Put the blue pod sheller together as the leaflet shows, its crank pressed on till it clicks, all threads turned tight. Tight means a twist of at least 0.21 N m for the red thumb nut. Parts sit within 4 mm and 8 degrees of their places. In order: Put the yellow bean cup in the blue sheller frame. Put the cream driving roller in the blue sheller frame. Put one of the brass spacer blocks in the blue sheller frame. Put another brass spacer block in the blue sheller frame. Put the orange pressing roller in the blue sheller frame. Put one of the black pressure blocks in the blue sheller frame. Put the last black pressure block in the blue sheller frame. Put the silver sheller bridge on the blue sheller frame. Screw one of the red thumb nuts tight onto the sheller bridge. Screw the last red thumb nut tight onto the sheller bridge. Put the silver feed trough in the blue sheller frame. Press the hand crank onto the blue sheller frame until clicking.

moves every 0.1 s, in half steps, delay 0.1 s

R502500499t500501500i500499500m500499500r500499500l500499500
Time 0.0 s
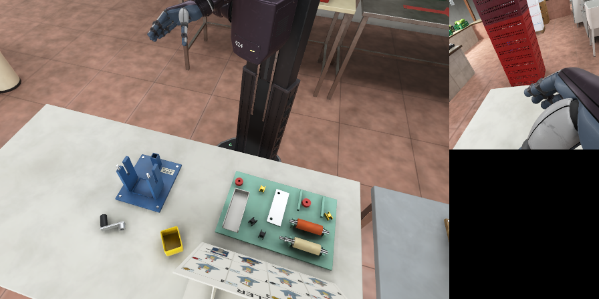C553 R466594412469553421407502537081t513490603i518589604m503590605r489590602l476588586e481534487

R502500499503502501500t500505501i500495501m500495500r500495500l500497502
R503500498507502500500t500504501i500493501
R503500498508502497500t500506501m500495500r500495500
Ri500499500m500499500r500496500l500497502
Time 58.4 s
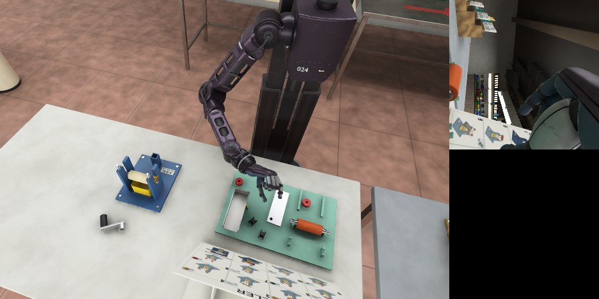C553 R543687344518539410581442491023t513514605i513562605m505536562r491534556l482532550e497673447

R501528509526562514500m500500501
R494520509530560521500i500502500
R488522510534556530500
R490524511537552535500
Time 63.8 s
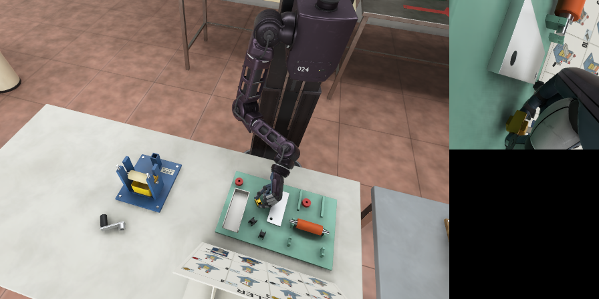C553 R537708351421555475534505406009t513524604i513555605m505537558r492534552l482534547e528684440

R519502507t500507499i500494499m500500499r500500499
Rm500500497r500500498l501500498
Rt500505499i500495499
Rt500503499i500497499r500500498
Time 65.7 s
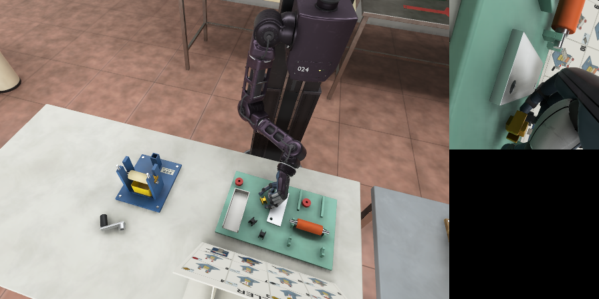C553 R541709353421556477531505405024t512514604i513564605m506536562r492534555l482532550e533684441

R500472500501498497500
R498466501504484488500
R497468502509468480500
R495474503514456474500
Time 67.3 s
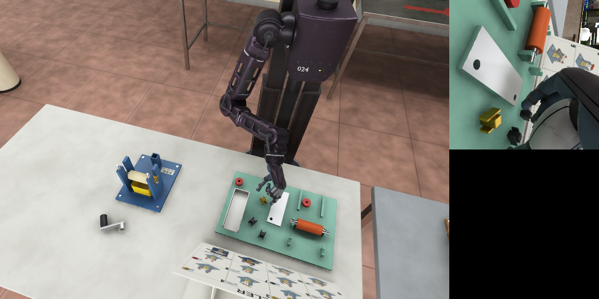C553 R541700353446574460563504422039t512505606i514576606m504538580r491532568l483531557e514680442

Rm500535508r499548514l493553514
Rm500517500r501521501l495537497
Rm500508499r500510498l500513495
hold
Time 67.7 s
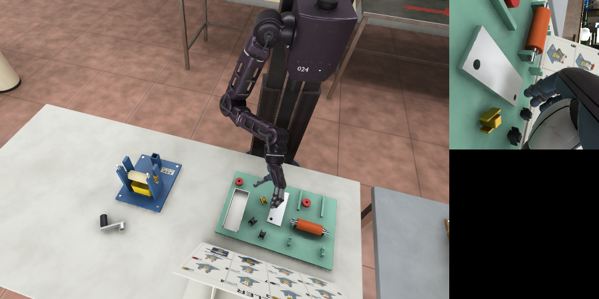C553 R541700353446574460563504422081t512490603i518588605m503586606r489586603l476583588e514680442

Rl502501500
R503496501502496499500t500509501i500495501m500494500r500494500l501489505
R500478500511478488500t500516501i500488501m500488500r500488500l501476505
R496456500521458477500t500515501i500489500m500488500r500488500l500494503
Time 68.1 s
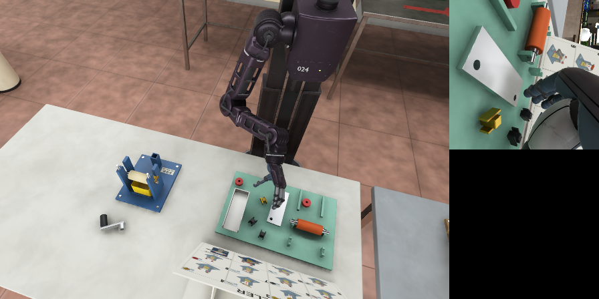C553 R541700353447574460563504423081t512491604i518587605m503589605r489589602l477585587e514680442

R494448499527446475500t500512500m500488500r500488500l500494501
R494452499531442478500t500512500i500493499m500488500r500488500l500496500
R496456498535440480500t500513500i500489500m500488500r500488500l500488500e422420434
R498458497537440481500t500505500i500488500m500488500r500488500l500496500e431408426
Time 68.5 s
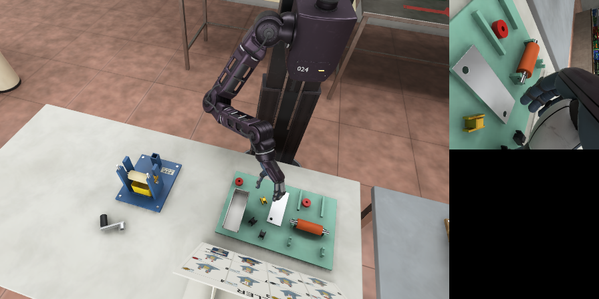C553 R541691353474588461587504450052t512509605i518574605m503573605r489573602l477570592e497669433

R497458495538442485500t500503500i500490500m500495500r500495500l500496500e451406420
R497462495541442490500t500503500i500495500m500495500r500495500e473412415
R497488495542442494500t500502500i500499500m500499500r500498500e502430415
R500514496539444498500t501508498i500497499m500497499e522440417
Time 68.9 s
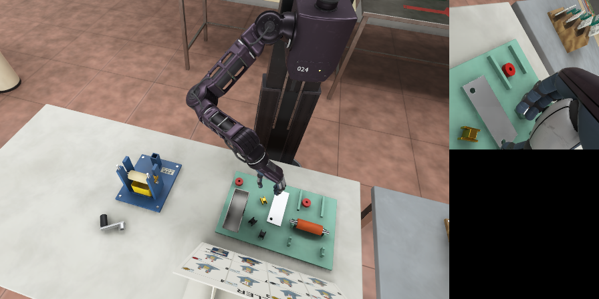C553 R541684353496598481600502492034t512516605i517562605m503563605r489563602l477563592e486651416

R502530496534452502500t500502500i500498500m500499500e529442424
R503536498525462503500t500505499i500496500m500498500e530444433
R500532500514478503500t500500501i500500501m500500501e521464458
R498524501t500498500i500501500e509488485
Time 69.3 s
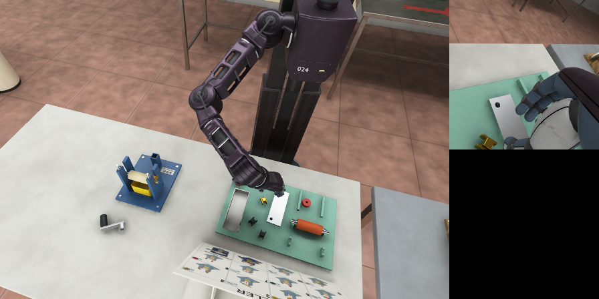C553 R541689353499600505596500528027t513521604i517559605m503560605r489561602l477562592e491639400

R500514504e502500496
hold
R503500501
Rm500500499
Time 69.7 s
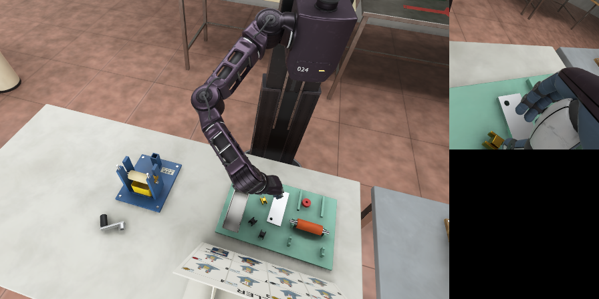C553 R540693353498600507595500531029t513519604i517560605m503561606r489561602l477562592e493637398

R503500501
R502510499
R501522497e507502496
R502532499e507500493
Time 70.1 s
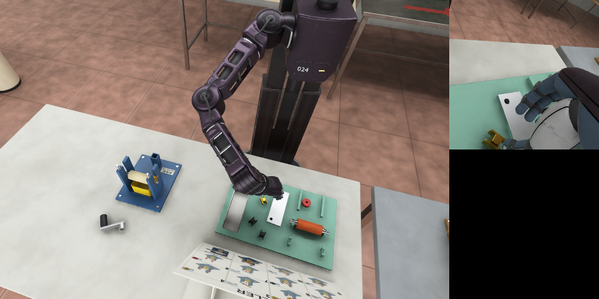C553 R540694352498600507595500531029t513519604i517560605m503560605r489561602l477562592e493638398

R503538501e509500492
R503540501e512502492
R503540501e512502492
R501538502e512504492
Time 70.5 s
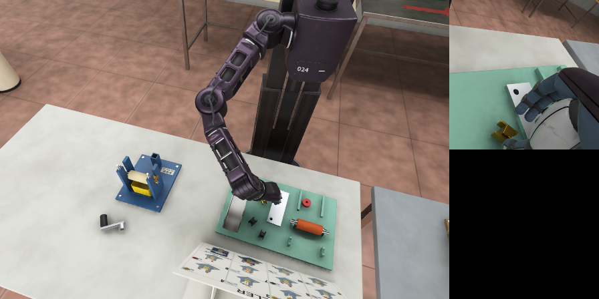C553 R540703352498600507595500531029t513519604i517560605m503560605r489561602l477562592e495638396

R502532503e511508495
R502518503
hold
hold
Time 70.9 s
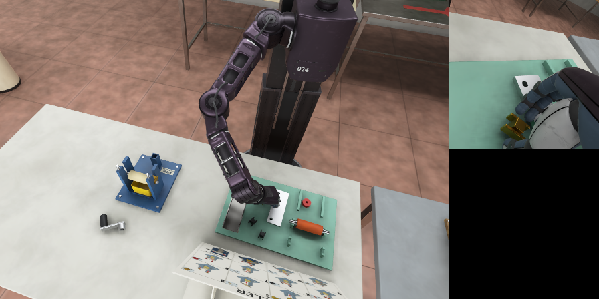C553 R541708352498600507595499531029t513519604i517560605m503560605r489560602l477562592e497639395

R500504500
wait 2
R501502502t500504500i500495500m500496500r500496501l500496500
hold
Ri500495500m500496500r500496501l500496500
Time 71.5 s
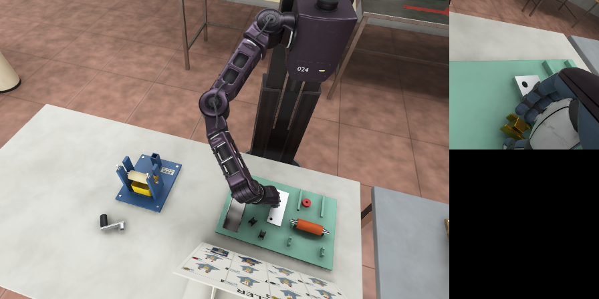C553 R541708352499600506595499531025t513520604i517558605m503559605r489559602l477560592e498639395

R498506501t500503500i500495500m500496500r500495500l500495500
R498506501t500503500m500496500r500495500
R498504501t500503500m500496500
Rt500501500m500500501
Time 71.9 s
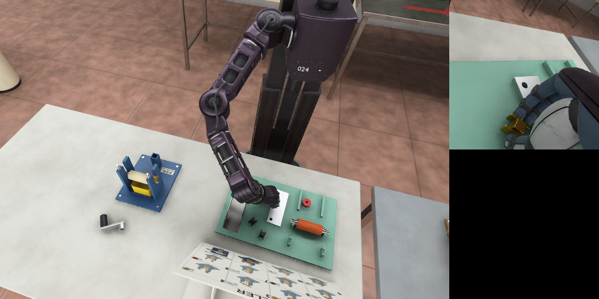C553 R541708352498600506595499531017t513524604i517553605m503554605r489554602l477555592e498639395

Rt500506499i500496499m500499500r500495500l500495500
Rt501512497i500493498m500498499
Rt501513496i500492497
R501496502t501514495i500491497m500495498r500497500l500497500
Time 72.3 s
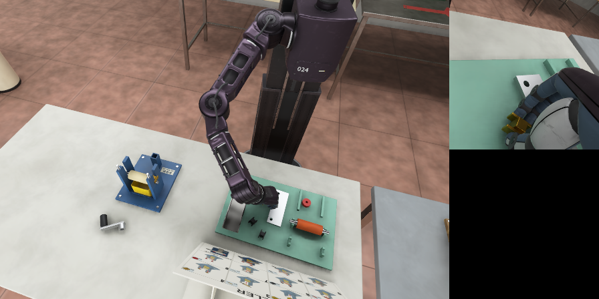C553 R540708352498600507595500531014t513526604i518552605m503553605r489549602l476550592e498639395

R501486502t501513496i499490497
R501474502500502500500t501512496
R501458502500508500500
R499444503500518500500i500491497
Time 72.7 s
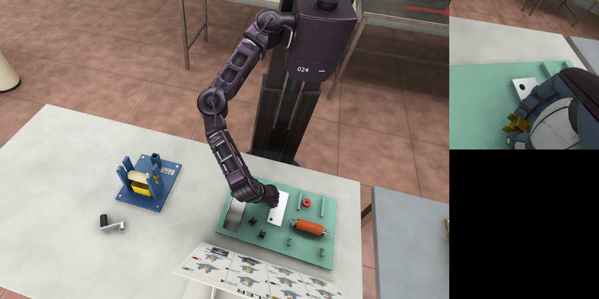C553 R540705352498600507595500530013t513527604i517552605m503553605r489547602l476548592e496638395

R492424503500536500500t501510497i500492498m500497499
R483408504500550500500t501509497i500493498e434446538
R470402505500558500500t501508498
R459408507500566500500t501507498i500494498
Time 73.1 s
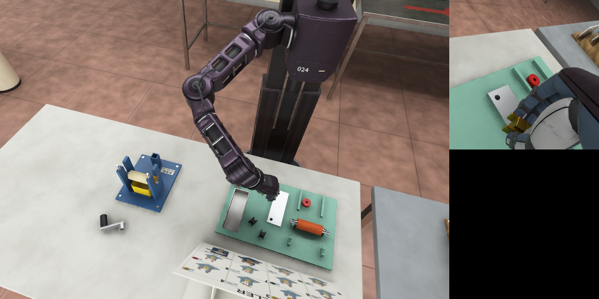C553 R538688352500600507600500502014t512526604i518552606m503553605r489547602l476548592e486630401

R449422509502568499500t501506498m501498499
R443436511502566499500t501506499i500495499
R437448510500568500500
R433460510500568500500t501508498i499494498
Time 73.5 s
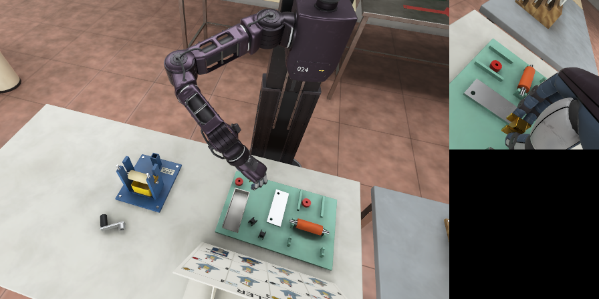C553 R526672354503600506589500455014t513525604i518551606m504553605r489547602l476548592e473620415

R431472511500568500500i499495498
R431480511500566500500t501505499m500499500
R431486511500566500500t501504499i500496499
R431490511502568499500
